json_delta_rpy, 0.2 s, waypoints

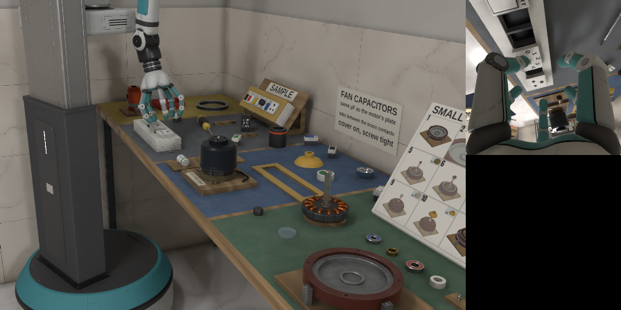R 98 -335 96, 3 -30 -95, 7 -95 31, 85, tips 0 -51 147, 48 -16 147, 30 41 146, -30 41 147, -48 -16 147. Base. Camera -968 -1680 544, 68 66 -32, 70 -72 2

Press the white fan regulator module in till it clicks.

{"arm": {"position": {"x": 1.0, "y": -2.6, "z": -5.4}, "rotation": {"roll": -1.3, "pitch": 0.3, "yaw": 2.0}, "thumb": {"thumb_x": 0.0, "thumb_y": -0.2, "thumb_z": 0.0}, "index": {"index_x": 0.2, "index_y": -0.4, "index_z": -0.2}, "middle": {"middle_x": 0.1, "middle_y": 0.2, "middle_z": -0.1}, "ring": {"ring_x": -0.4, "ring_y": 0.3, "ring_z": 0.0}, "little": {"little_x": -0.8, "little_y": -0.2, "little_z": 0.0}}}
